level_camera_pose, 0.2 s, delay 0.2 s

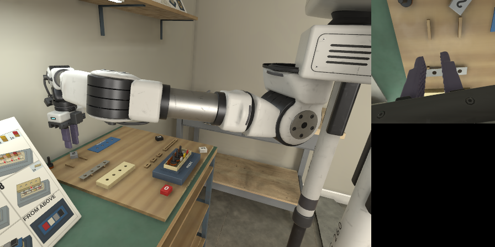R -373 339 658, 1 100 0, 23 0 97, 22. Base. Camera 450, 2 36 93, 100 -5 0
R407585415501600500523500597022 B500500500

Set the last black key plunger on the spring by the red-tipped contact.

R387589413500600499521501598022
